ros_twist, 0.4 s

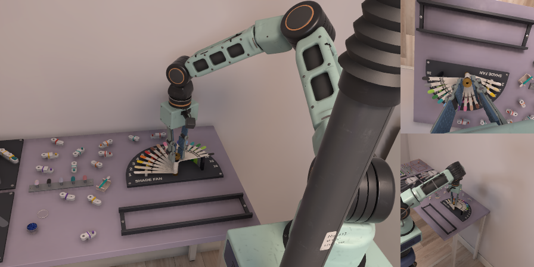R 562 155 876, 0 0 -100, -41 91 0, 23. Base. Camera -345 382 1626, 77 -25 -58, -25 -96 9

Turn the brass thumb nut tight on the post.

twist: {linear: {x: 0.000, y: 0.000, z: 0.000}, angular: {x: 0.00, y: 0.00, z: -0.54}}
gripper: {position: 0.017}
cmd_vel: {linear: {x: 0.000, y: 0.000}, angular: {z: 0.000}}
